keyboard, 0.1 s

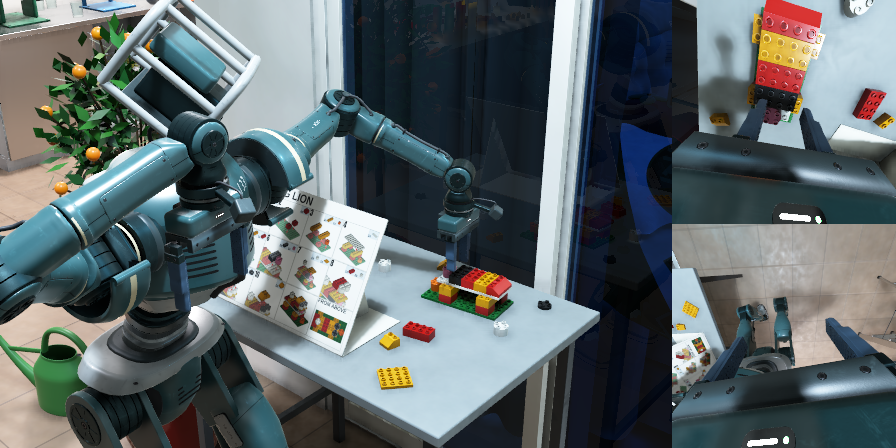R -184 551 1046, 0 100 0, -54 0 -84, 110. L 255 884 1757, 1 100 0, -60 1 -80, 47. Base. Camera 988, -1 41 91, 100 3 0

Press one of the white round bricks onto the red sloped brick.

L> d11 r1 s21
